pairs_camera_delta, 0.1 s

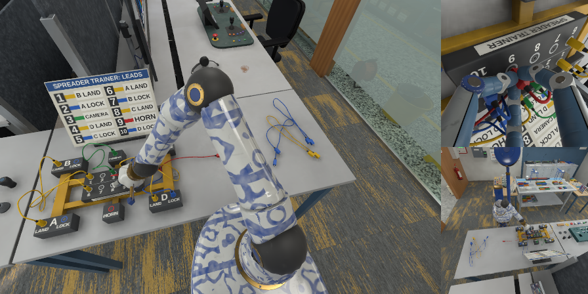R -374 132 783, -60 31 74, -73 -60 -34, 3, tips 0 -3 143, 12 5 145, -11 5 145. Base. Camera 1585, 0 -58 -81

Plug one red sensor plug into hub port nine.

position x=-1 y=+5 z=+8 rotation rx=-0.2 ry=+0.2 rz=-0.2 grip=+2 thumb thumb_x=+0 thumb_y=+10 thumb_z=-6 index index_x=-21 index_y=-10 index_z=-13 middle middle_x=+22 middle_y=-12 middle_z=-15 | base forward=+0 left=+0 turn_left=+0.0
